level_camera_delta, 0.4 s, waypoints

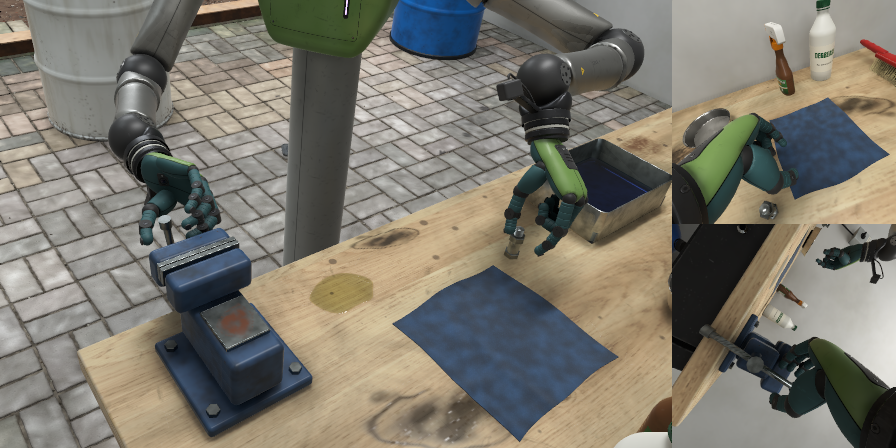R -169 516 607, -6 8 -100, 100 -7 -7, 42, tips 15 20 125, 21 75 126, 3 79 126, -13 75 122, -27 77 109. L 316 520 667, -32 92 -25, -61 1 79, 23, tips 15 -20 124, 15 -74 126, 6 -44 74, -10 -40 66, -22 -39 60. Camera 1518, 5 62 79, 100 -9 0

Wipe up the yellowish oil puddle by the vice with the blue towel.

R529471566510501495498t500500500i500500499m500495499r500500500l500500500 L507529493500497500499t500500500i500501500m500500500r499500500l500500500
